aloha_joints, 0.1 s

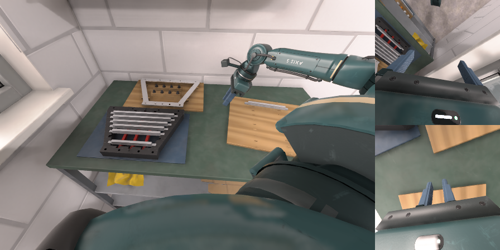R joints 88 91 -94 99 -79 68 -40, 412 -472 87, 25 23 -94, 70 -71 1, 24. L joints 134 48 -108 105 122 -98 55, 398 213 311, 0 0 -100, 0 100 0, 110. Torso joints 395. Base. Head -35 47. Camera 95 -46 472, 56 -39 -73, -57 -82 0
[2.336, 0.836, -1.885, 1.838, 2.123, -1.704, 0.960, 1.00, 1.530, 1.593, -1.647, 1.724, -1.371, 1.179, -0.699, 0.22, 0.395, 0.000, 0.000, 0.000, -0.612, 0.820]

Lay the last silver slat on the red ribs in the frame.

[2.342, 0.831, -1.882, 1.828, 2.129, -1.713, 0.957, 1.00, 1.525, 1.674, -1.635, 1.643, -1.319, 1.220, -0.848, 0.22, 0.390, 0.000, 0.000, 0.000, -0.611, 0.820]
